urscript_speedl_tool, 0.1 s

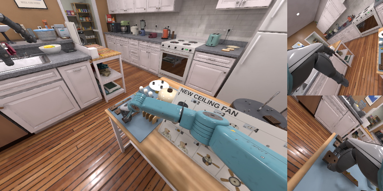R -107 501 391, 0 100 0, -72 0 70, 34, tips 16 22 124, 21 71 125, 4 71 125. L -393 78 331, -1 94 34, 5 34 -94, 96, tips 15 12 123, 21 -106 124, 4 -106 125. Base. Head 0 39. Camera 544, 0 63 78, 100 0 0

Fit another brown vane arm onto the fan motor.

speedl(in_tool([-0.137, -0.059, -0.214, 0.05, -0.18, -0.01]), a=5) # right
rq_move(203) # right
set_thumb([0.000, 0.000, 0.000]) # right
set_index([0.000, 0.000, 0.000]) # right
set_middle([0.000, 0.000, 0.000]) # right
speedl(in_tool([0.000, 0.000, 0.000, 0.00, 0.00, 0.00]), a=5) # left
rq_move(0) # left
set_thumb([0.000, 0.000, 0.000]) # left
set_index([0.000, 0.000, 0.000]) # left
set_middle([0.000, 0.000, 0.000]) # left
set_base([0.000, 0.000, 0.00])
set_head([0.00, 0.00])
